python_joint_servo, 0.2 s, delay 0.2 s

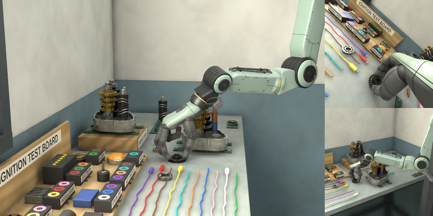R joints -65 5 91 -18 -63 31, 339 472 23, 1 1 -100, 79 62 1, 36, tips 21 30 147, 30 82 149, 7 86 149, -13 49 71. Torso joints 788. Base. Camera -426 1607 457, 57 -79 -21, -81 -59 0
arm.servo_j([-1.143, 0.090, 1.590, -0.318, -1.102, 0.534])
arm.gripper.move(0.036)
arm.move_thumb(0.021, 0.030, 0.147)
arm.move_index(0.030, 0.082, 0.149)
arm.move_middle(0.007, 0.086, 0.149)
arm.move_ring(-0.013, 0.049, 0.071)
torso.move(0.788)
base.move(0.000, 0.000, 0.000)

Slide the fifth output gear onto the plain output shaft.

arm.servo_j([-1.141, 0.091, 1.724, -0.301, -1.231, 0.488])
arm.gripper.move(0.020)
arm.move_thumb(0.025, 0.069, 0.131)
arm.move_index(0.029, 0.065, 0.144)
arm.move_middle(0.007, 0.065, 0.141)
arm.move_ring(-0.013, 0.051, 0.067)
